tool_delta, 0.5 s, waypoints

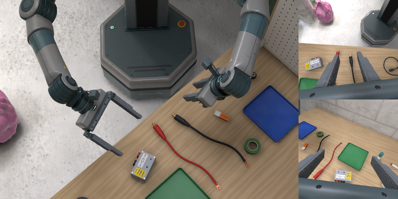R -79 1404 496, 72 60 -34, -42 0 -91, 128. L 135 1421 653, -40 87 29, 59 0 81, 48. Camera 1739, -1 92 40, 100 1 0

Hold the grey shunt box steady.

R391500582 L432500618500500500500
